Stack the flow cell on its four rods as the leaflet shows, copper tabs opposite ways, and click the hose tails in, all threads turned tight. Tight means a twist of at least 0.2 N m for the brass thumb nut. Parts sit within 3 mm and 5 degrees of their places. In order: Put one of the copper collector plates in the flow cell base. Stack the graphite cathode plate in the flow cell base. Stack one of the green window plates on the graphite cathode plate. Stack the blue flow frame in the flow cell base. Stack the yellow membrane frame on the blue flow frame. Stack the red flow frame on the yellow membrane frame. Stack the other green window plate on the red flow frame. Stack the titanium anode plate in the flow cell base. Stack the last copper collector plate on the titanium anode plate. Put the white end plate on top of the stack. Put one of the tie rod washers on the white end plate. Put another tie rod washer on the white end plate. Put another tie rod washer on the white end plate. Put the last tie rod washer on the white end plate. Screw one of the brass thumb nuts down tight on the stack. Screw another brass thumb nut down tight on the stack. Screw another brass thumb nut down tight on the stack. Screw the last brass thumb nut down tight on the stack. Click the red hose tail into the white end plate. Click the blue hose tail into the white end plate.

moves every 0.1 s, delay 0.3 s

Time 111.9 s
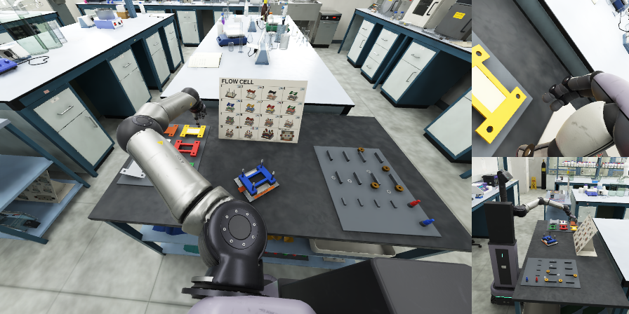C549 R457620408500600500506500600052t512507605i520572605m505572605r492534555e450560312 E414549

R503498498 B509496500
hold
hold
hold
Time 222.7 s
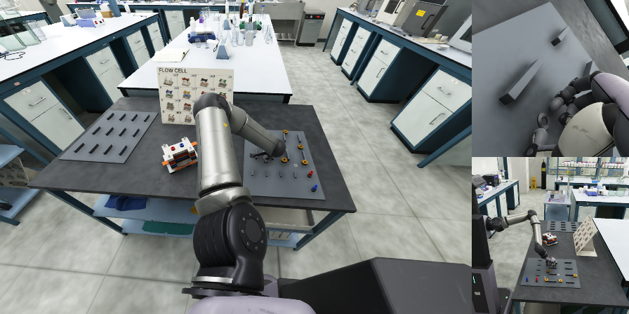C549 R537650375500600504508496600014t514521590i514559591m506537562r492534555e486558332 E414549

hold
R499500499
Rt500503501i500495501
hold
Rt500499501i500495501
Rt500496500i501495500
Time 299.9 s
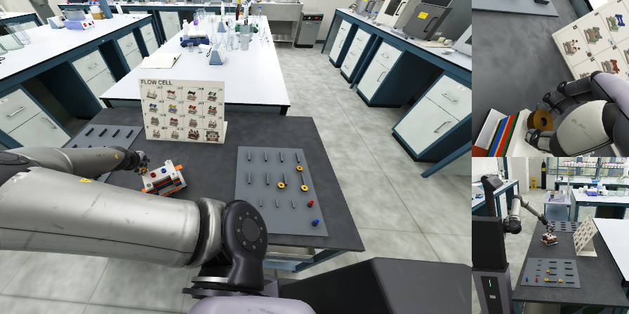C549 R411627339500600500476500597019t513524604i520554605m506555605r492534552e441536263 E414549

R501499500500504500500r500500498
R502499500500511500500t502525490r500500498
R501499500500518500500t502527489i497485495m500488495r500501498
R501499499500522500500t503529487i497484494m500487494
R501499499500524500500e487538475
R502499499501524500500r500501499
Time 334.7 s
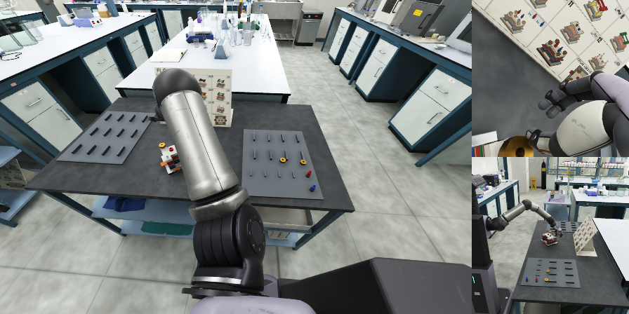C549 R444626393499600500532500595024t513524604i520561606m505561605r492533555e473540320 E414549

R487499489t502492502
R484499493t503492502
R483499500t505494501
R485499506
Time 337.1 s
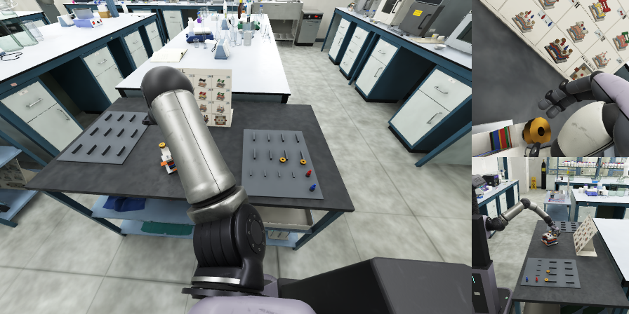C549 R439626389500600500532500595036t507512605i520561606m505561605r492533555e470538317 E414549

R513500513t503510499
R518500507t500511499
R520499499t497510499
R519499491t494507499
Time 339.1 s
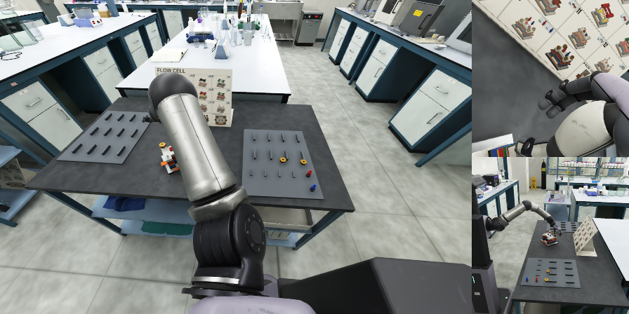C549 R439626394499600500532500595037t517511605i520561606m505561605r492533555e471541320 E414549

R513500484t492502500
R505500481t491497501e494488489
R496500481t493494501
R491500484t495492501
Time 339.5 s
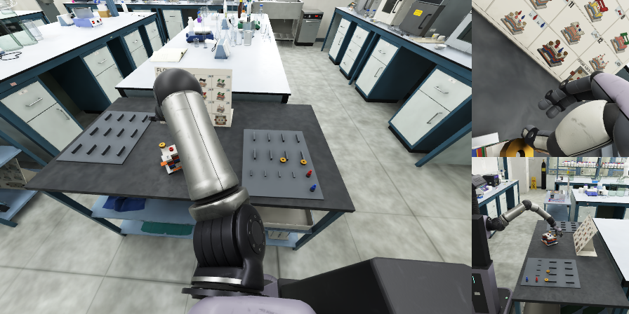C549 R444626394499600500532500595024t517525603i520561606m505561605r492533555e473540320 E414549

R487500488t498491501
R485500492t501491501
R487499492t504492501
R490499491t506494501
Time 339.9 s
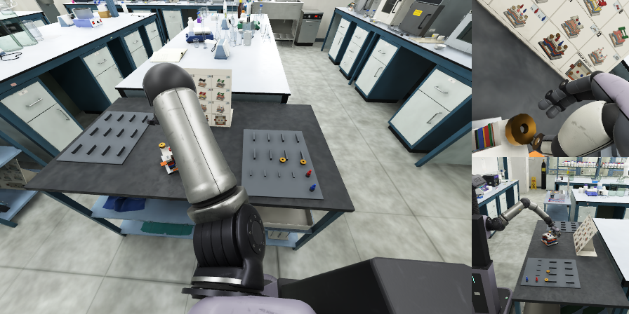C549 R443626389500600500532500595025t508523603i520561606m505561605r492533555e471537317 E414549

Rt507497501
Rt503502501
Rt501504500
hold
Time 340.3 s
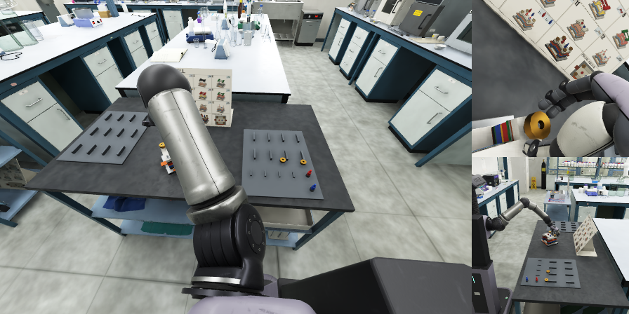C549 R440626386500600500532500595034t511514604i520561606m505561605r492533555e469537316 E414549

hold
R501499502
R501499506
R498500509
R495500510
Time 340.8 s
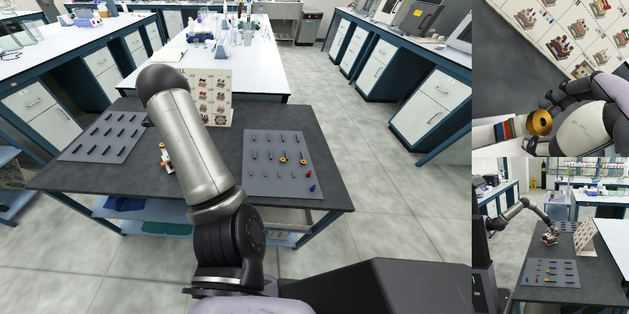C549 R440627386499600500532500595031t513517605i520561606m505561605r492533555e469536315 E414549

R493500512t501503500
R495500514
R500500516t503507500
R507500516t502509499
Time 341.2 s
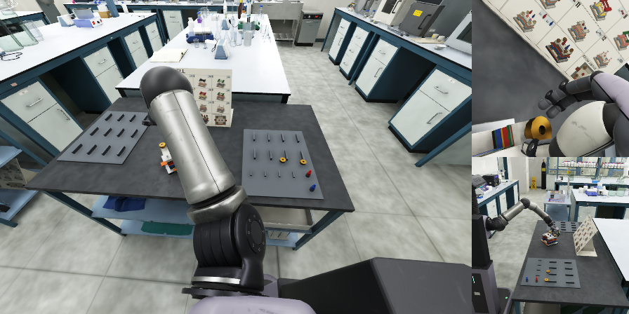C549 R439627389499600500532500595034t511514605i520561606m505561605r492533555e469538317 E414549

R514500513t501510499
R519499507t498509499
R520499498t496507499
R519499490t494503499
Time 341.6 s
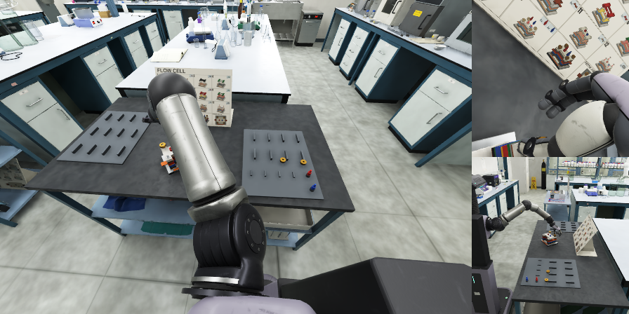C549 R438627393499600500532500595035t515514605i520561606m505561605r492533555e471542320 E414549

R512500484t494500499
R504500481t494496500e494489490
R496499483t497495501
R491500485t498492501
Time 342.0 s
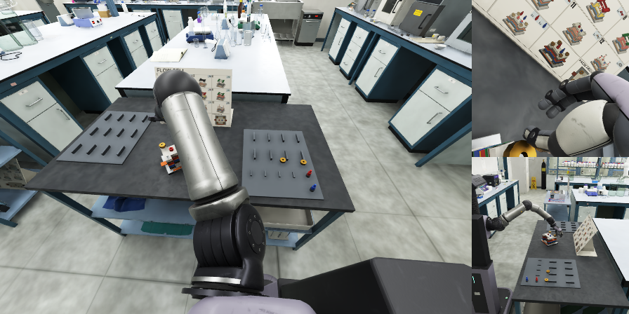C549 R443627394499600500532500595023t516526604i520561606m505561605r492533555e473540320 E414549

R488499490t500493501
R485500494t502491501
R484499500t504492502
R484499505t507493502
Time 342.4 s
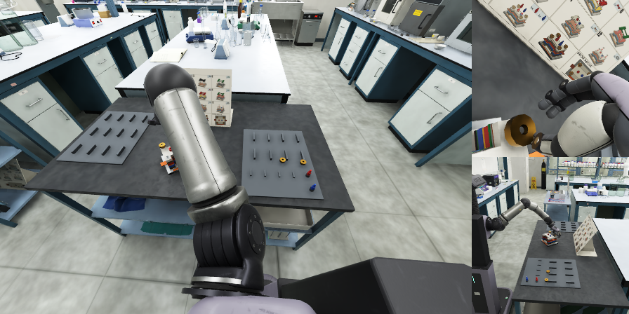C549 R444627389499600500532500595024t509524603i520561606m505561605r492533555e471537317 E414549

R487499510t509497501
R493499514t510501501
R500499516t506504500
R507499515t503505500
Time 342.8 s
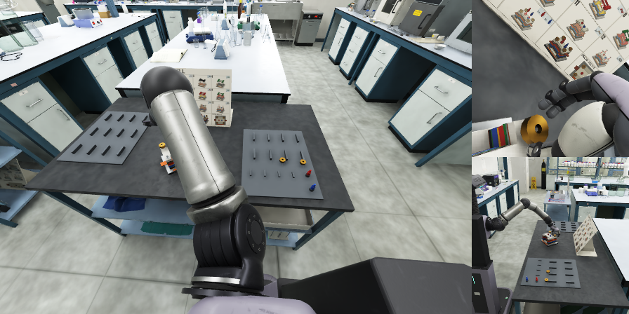C549 R439627389500600500532500595035t506513604i520561606m505561605r492533555e469538317 E414549

R513499511t501506499
R517500506t499506499
R519499498t496506499
R519499491t494506499
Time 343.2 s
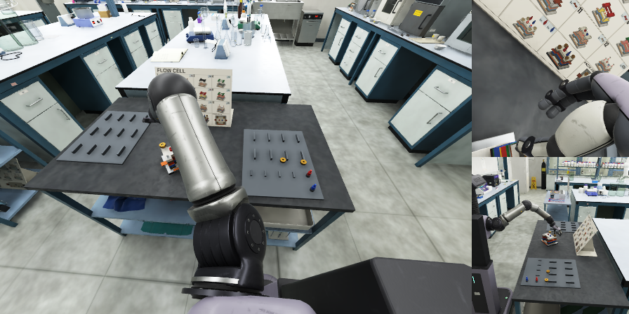C549 R438627393499600500532500595035t517513605i520561606m505561605r492533555e471542320 E414549

R515500485t490505499e499487491
R509500481t487501500
R502500480t485495501
R496501481t484489503
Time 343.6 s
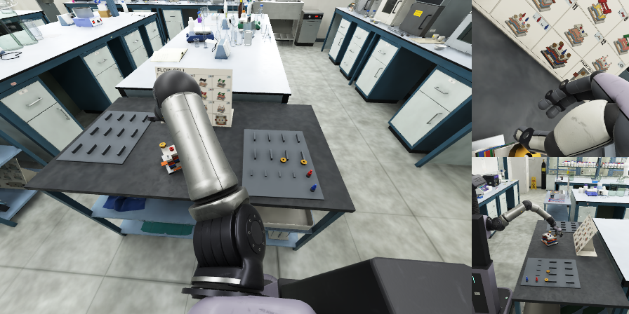C549 R443627394499600500532500595028t524520604i520561606m505561605r492533555e474540320 E414549

R490502485t483482504
R486502489t488478504
R486502490t494475504
R489501490t500480502
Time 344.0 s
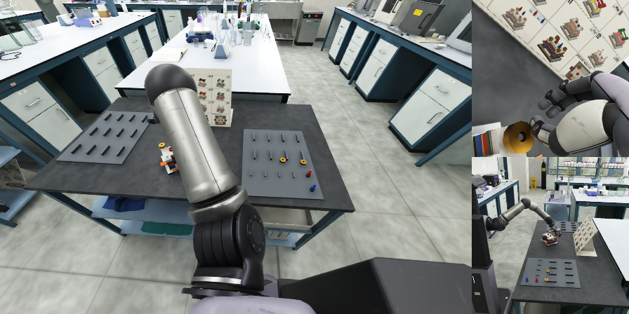C549 R444626390499600500533500595014t515535600i520561606m505561605r492533555e471537317 E414549

R495499493500497500500t506495501
R498499495500494500500t508505500
R500499497500494500500t509508500
hold
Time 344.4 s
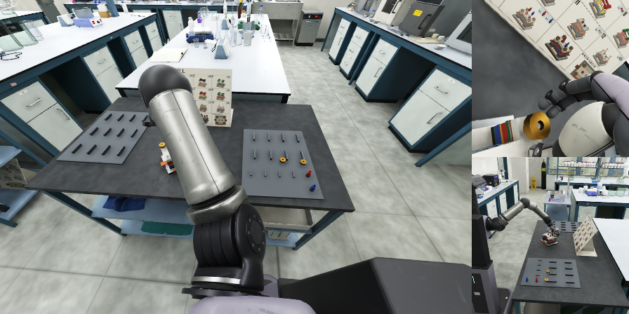C549 R440627387500600500532500595037t503512604i520561606m505561605r492533555e469537316 E414549

R500499499t502503500
hold
hold
hold
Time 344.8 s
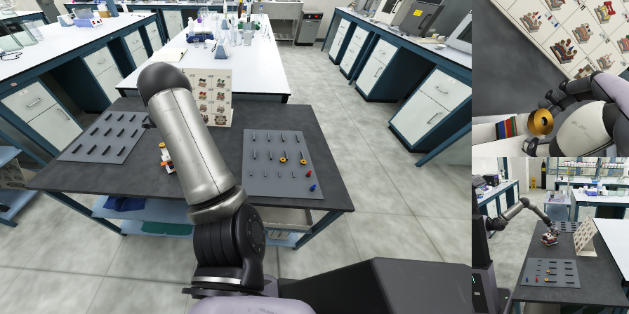C549 R439627386500600500527500596032t512517605i520561606m505561605r492533555e470536315 E414549

R501499499t500504500i500494500m500495500
Rt500505500i500493500
Rt500505500i500493500m500495500
Rt500505500i500498499m500495500
Rt500500499m500494500
Rt500502500i500495499m500499500
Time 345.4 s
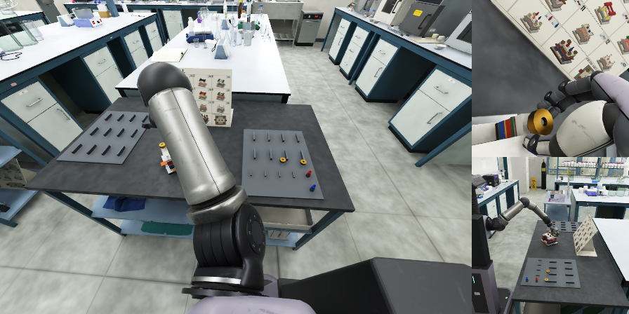C549 R440627386500600500526500596025t513520605i520557606m505558605r492533555e470536315 E414549

R500499499t501513496i499489497m500495497r500500499
Rt502523493i498485496m500490495r500500497
Rt503531487i497481494m499486493
hold
Ri497481493m499487494r500500498
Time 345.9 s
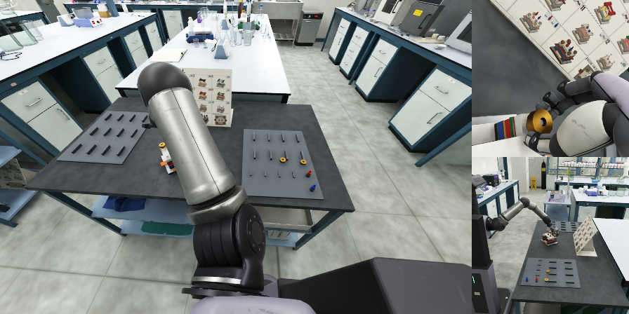C549 R440627386500600500526500596021t513522605i520555606m505555606r492533555e470536315 E414549

Rt504529487r500500498
Rr500500498
Rt504526489i496484494m500488495r500500498
Rt503521492i496486495m501491496r500500498
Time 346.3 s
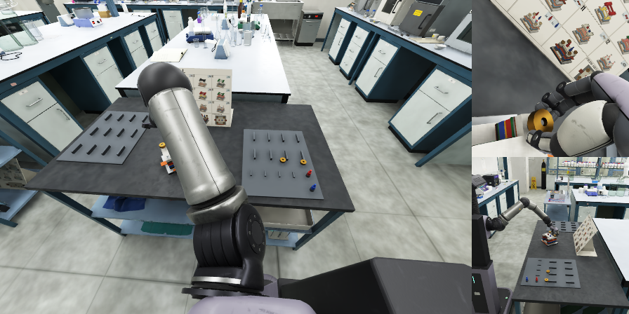C549 R440627386500600500526500596017t512524604i521554606m504553605r492533552e470536315 E414549

R501499499500504500500r500500498
R501499499500512500500r500501498
R501499498500518500500t504522492
R500498498500522500500
R500499498500524500500e487512500
R500498498500524500500t506522492r500501499
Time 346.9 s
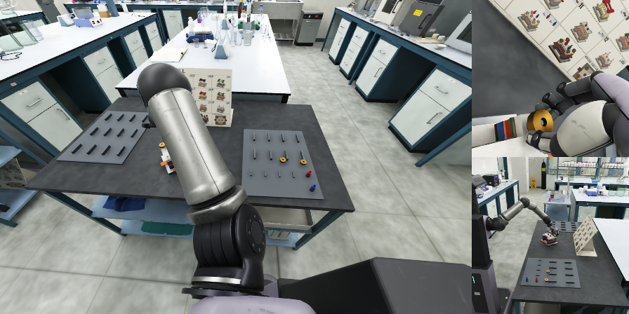C549 R440627386500600500531500595018t512523604i520554606m505553605r492534549e469536315 E414549

R501498498500524500500t507525490i497485494m499489495
R501498498500524500500t509528489i497483494m499487494
R501498498500522500500t509530487i497482493m499486493r499501500
R501498498500517500500t510530487
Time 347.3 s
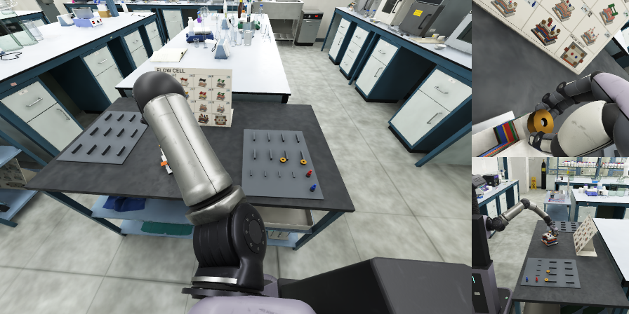C549 R440627386500600500554500584018t509524604i520554606m506554605r492535548e465540316 E414549

R501498498500512500500
R501498498500509500500t511530487m498486494
R500498498500508500500
R500498498500508500500
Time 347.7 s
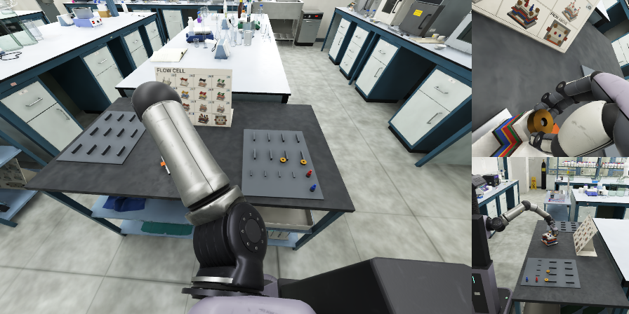C549 R440627386500600500573500568017t509524604i522553606m507554605r491536547e463545317 E414549

R501498498500511500500
R501498499500516500500t512530487i495482493
R500498499500518500500
R500498498500516500500
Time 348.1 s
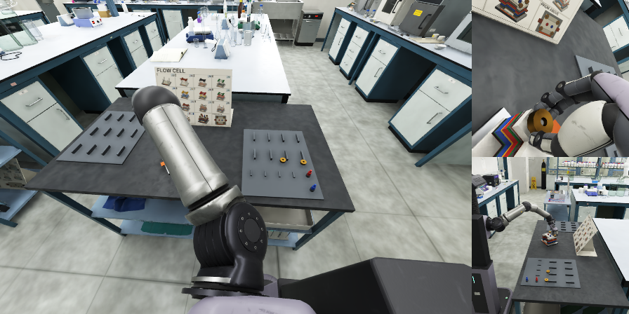C549 R440627386500600500580500560017t509524604i522553606m506554605r491536547e462547317 E414549

R500498498500512500500
R500498498500509500500
R500498499500508500500
R500498499500508500500
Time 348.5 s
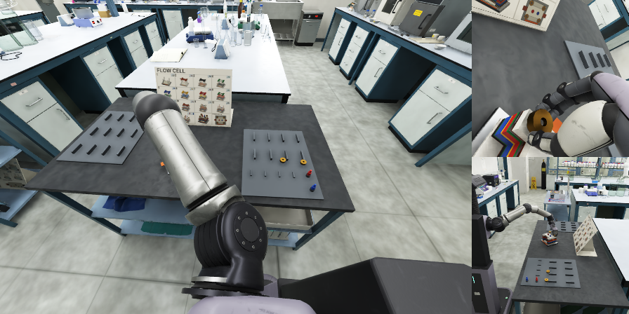C549 R440627386500600500589500545017t511524604i519554606m506553605r491536547e460552318 E414549

R501498499500507500500
Rt511530486
hold
hold
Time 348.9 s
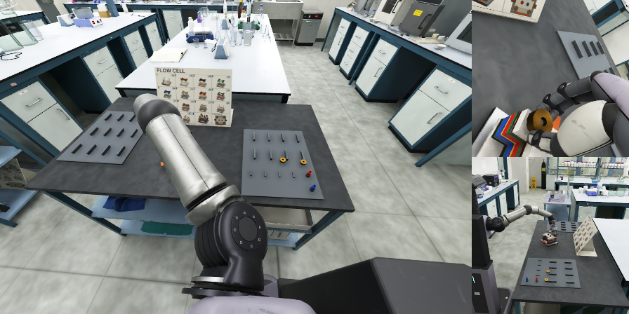C549 R439627386500600500593500536017t511524604i519554606m506553605r491536547e459555319 E414549

hold
R500499499500504501500e503506504
R500498499500507500500e503511504
R500498499500507500500
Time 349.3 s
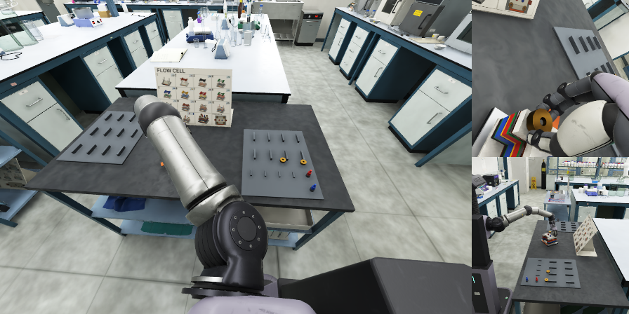C549 R440627386500600500594500533017t512524604i519554606m506553605r491536547e459557320 E414549

hold
hold
hold
hold
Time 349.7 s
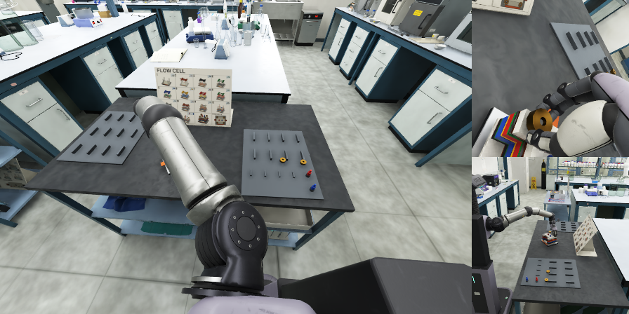C549 R439627386500600500596500528017t512524604i519554606m505553605r491536547e460559321 E414549

Rt505516495i499490497m499494498
R500498499501497501500t499500500i500499500m500499500
R500498500501481501500t500498500i500501500m500501500
R500499499501463500500t500497500i499503500m501503500
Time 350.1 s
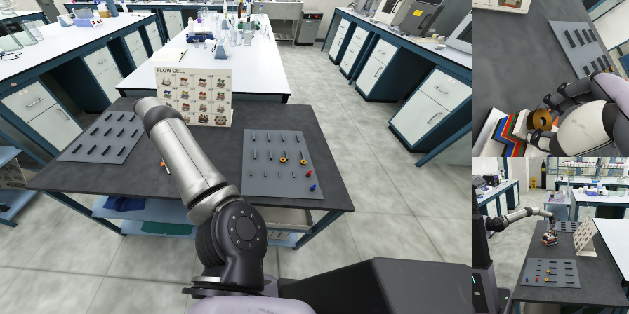C549 R439627386500600500596500526017t513524604i519554606m505553605r491536547e460559321 E414549

R500499499500449500500t501497500i499504500m500504500
R500499499500442500500t501495499i500506499m500506499r500499502e524454492
R501499498500440500500t500497500i501504499m500506500r500498505
R501499497500443500500i501502499m500503500r501498506
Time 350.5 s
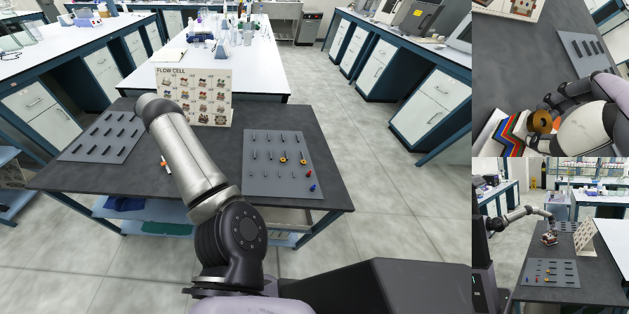C549 R440627386500600501590500543023t512521604i519557606m505555605r491536547e462553320 E414549

R501499496500460500500r501499505
R500500497500478500500t500501500r500500504
Ri500499500
hold
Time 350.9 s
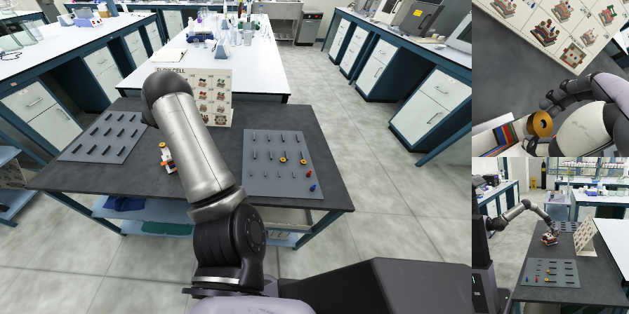C549 R440627386500600501544500590032t513517604i519561605m505561605r491534551e470539318 E414549

Rr500500501
hold
hold
R500498500
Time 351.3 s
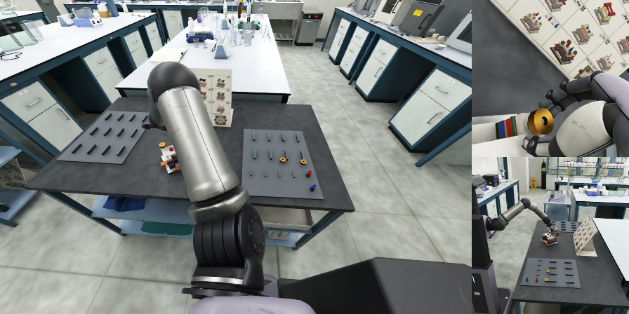C549 R439627386500600501526500597031t513518604i520561605m505561605r491534555e473536318 E414549

Rt500504500i500495500m500495500
R501498500
Rt500504500m500495500
Rt500504500i500499500m500495500
Rt500499500m500495500
Rt500504499i500497499m500498499
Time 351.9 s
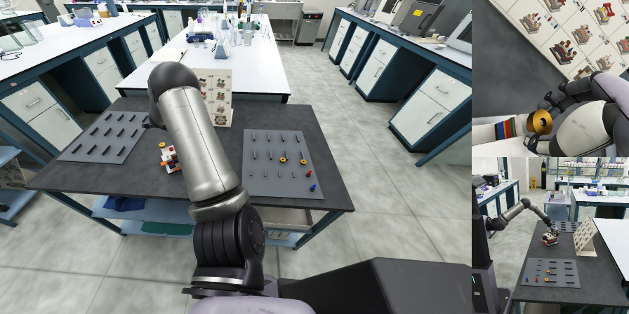C549 R440627386500600501526500596024t513521604i520557605m505557605r491534556e473536318 E414549

Rt501515496i499491498m500493497r500500498
Rt501518495
Rt501519494i499490497m499492496r500500497
Rt502520493i499490497m499491496
Rt502522492i498488496m499489495r500500498
Rm500489496r500500498
Rt502522492i498488496r500500498
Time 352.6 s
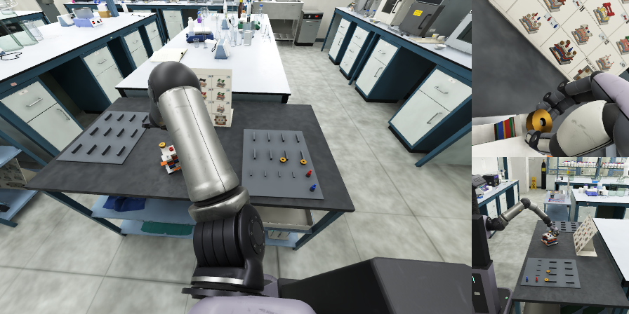C549 R440627386500600501526500596019t513523604i520555605m505554605r491534553e474536318 E414549

Rt502523492i498487496r500500498
Rr500500498
R500499499500503500500t502524491m500489495r500501498
R500499499500509500500t502525491i498486496m500488495r500501498
R500499499500514500500t502526490i498486495r500501498
R500499499500518500500
R501499499500519500500t504527489m500487494r500501499
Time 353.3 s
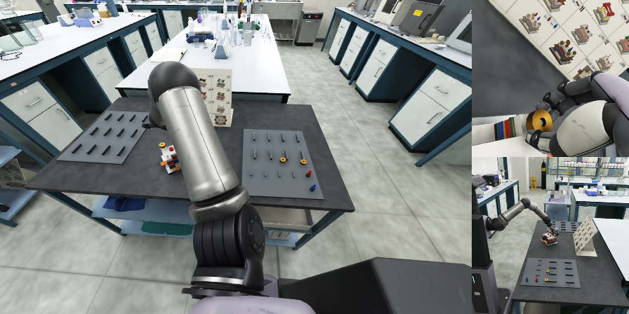C549 R440627386500600501527500596018t513523604i520555605m505554605r491534549e473536318 E414549

R501499498500519500500i497486495r500501499
R501498498500519500500t507527489
R500498498500519500500t507525491i497487496m499488495
R501498498500516500500t508522492i498489496m499490495
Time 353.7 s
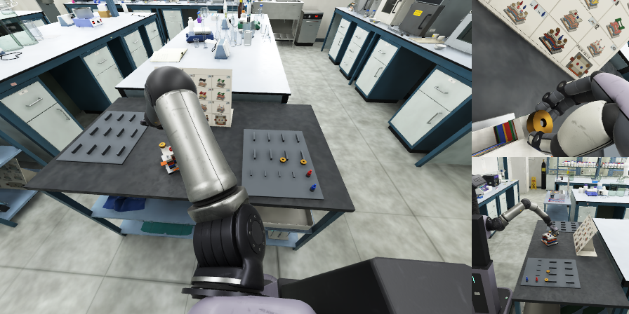C549 R440627386500600501544500590018t510524604i521554605m505554605r491535547e471539318 E414549

R501499498500510500500t509525491i498487496m499488495
Rt510527489i498486495m499487494
Rt511528488i497485495m499486494
Ri496485494
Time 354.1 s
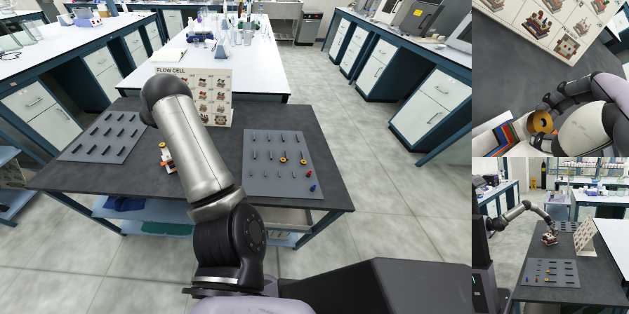C549 R440627386500600500562500579017t508524604i520554605m505554605r491536547e468542318 E414549

Rm500487494
R500498499500501500500
R500498499500504500500t511528487
R500498499500507500500
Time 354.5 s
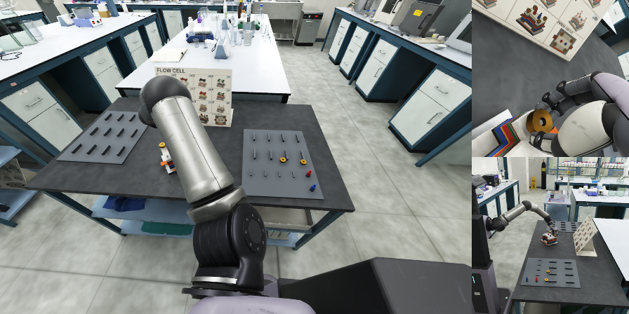C549 R440627386500600501565500576016t509525604i521554605m504553605r491536547e468543319 E414549

R500499499500509500500e493506499
R500499499500510501500
R500498499500511500500t512529487i498484494
R500498499500511500500
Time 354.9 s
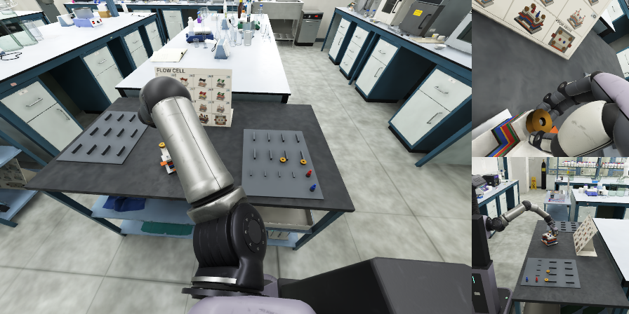C549 R440627386500600500567500574017t510524604i519554605m505553605r491536547e467543319 E414549

R500498499500511500500
R500498499500510500500
R500498499500508500500
hold
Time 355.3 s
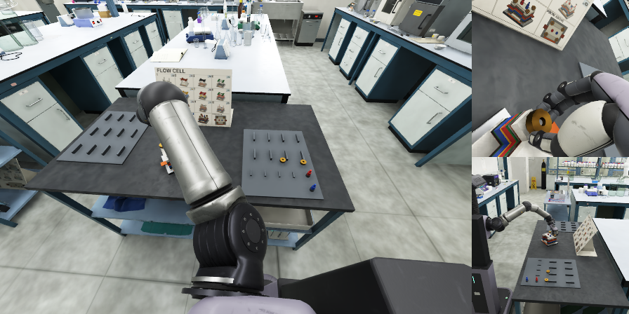C549 R440627386500600500575500566017t510524604i520554605m506553605r491536547e465546319 E414549

Rt513529487
hold
hold
R500499500500504501500
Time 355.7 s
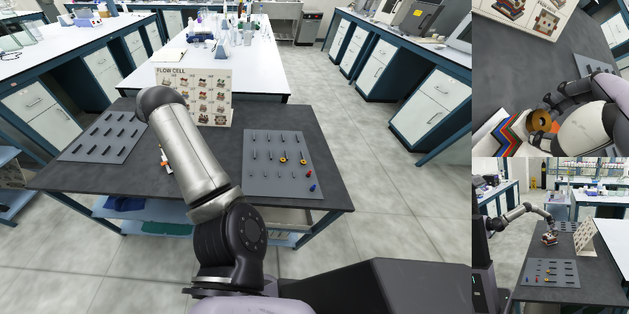C549 R440627386500600500581500559017t510524604i520554605m506553605r491536547e464548319 E414549

R500499500500507501500
R500499500501510500500
R500498500501510500500
R499498500500511500500
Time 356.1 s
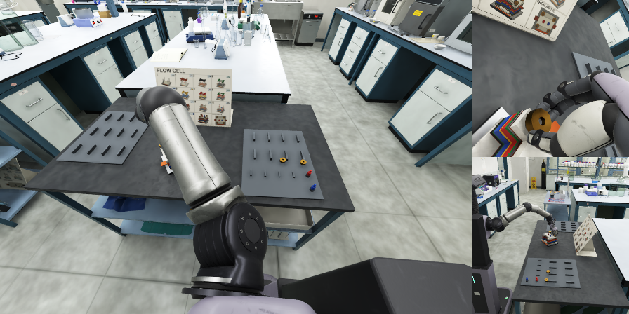C549 R440627386500600500582500558017t512524604i520554605m506553605r491536547e464548319 E414549

R500498500500511500500
R500498500500511500500
R500499499500510500500
hold
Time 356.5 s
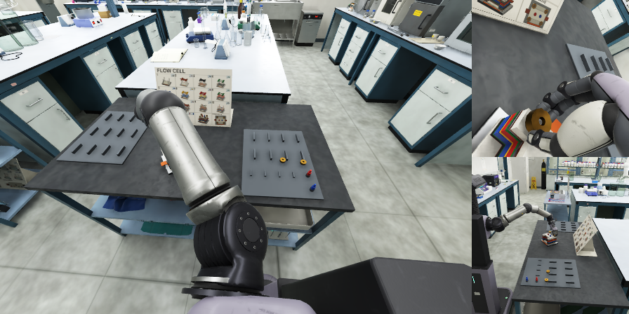C549 R440627386500600500587500549017t511524604i520554605m506553605r491536547e463551320 E414549

R500498500500504500500t513529486
hold
hold
hold
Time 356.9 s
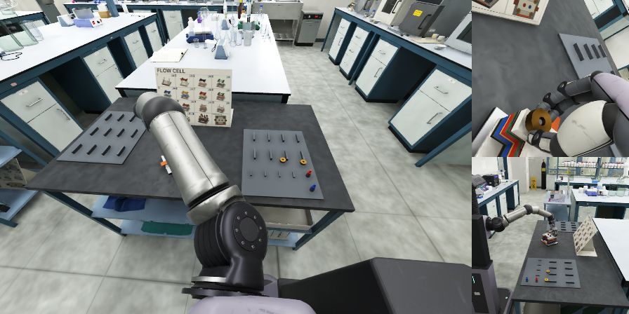C549 R440627386500600500592500539017t512524604i520554605m506553605r491536547e462554321 E414549

R500499500501504500500
R500498500501508500500
R500498500500510501500
R500498500500510501500
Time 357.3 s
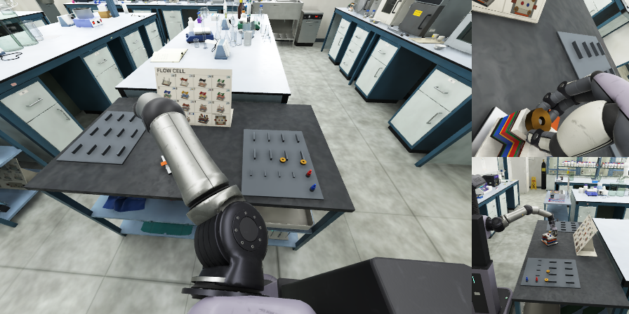C549 R440627386500600500593500538017t513524604i520555605m506553605r491536547e461555321 E414549

R500498500500507501500
hold
hold
hold
